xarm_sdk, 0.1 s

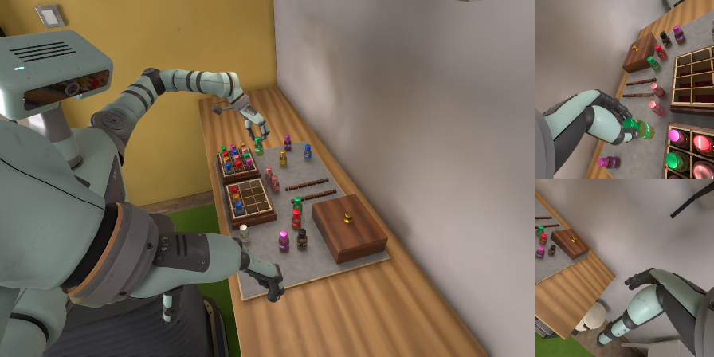R 336 -407 419, 0 0 -100, 100 0 0, 81, tips 13 -10 103, 18 89 104, 3 90 105. L 517 277 165, 1 1 -100, -77 64 0, 16, tips 13 -26 105, 18 -55 105, 3 -53 105. Base. Camera 361 -557 685, 16 75 -64, 96 -27 -7
right.set_servo_cartesian([335.9, -407.5, 419.1, -180.0, -0.1, 90.0])
right.set_gripper_position(850)
right.move_thumb(12.6, -10.3, 103.3)
right.move_index(17.8, 89.0, 104.3)
right.move_middle(3.4, 89.6, 105.3)
left.set_servo_cartesian([516.8, 276.9, 165.5, -180.0, 0.6, -129.7])
left.set_gripper_position(167)
left.move_thumb(12.6, -25.6, 104.9)
left.move_index(18.1, -54.9, 105.1)
left.move_middle(3.3, -53.3, 105.3)
base.move(0.0, 0.0, 0.0)

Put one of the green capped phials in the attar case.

right.set_servo_cartesian([336.1, -407.5, 419.1, -180.0, -0.1, 90.0])
left.set_servo_cartesian([478.7, 244.2, 178.0, -180.1, 0.0, -129.3])
left.set_gripper_position(9)
left.move_thumb(12.7, -29.2, 104.1)
left.move_index(17.8, -52.8, 105.0)
left.move_middle(3.4, -52.1, 104.9)
base.move(0.1, -0.2, 0.0)
